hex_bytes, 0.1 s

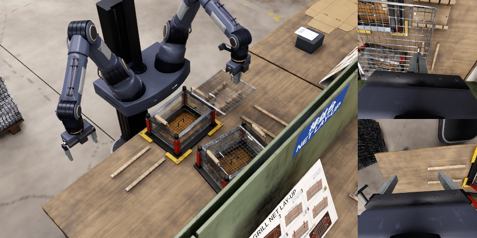R -429 1211 932, 0 100 0, 70 0 72, 110. L 213 1163 1256, 1 100 0, 71 0 71, 4. Base. Camera 1430, -3 75 66, 100 4 0

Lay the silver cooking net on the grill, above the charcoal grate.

8008008008008008000008CB7167CA8007FF80CFEE800800800
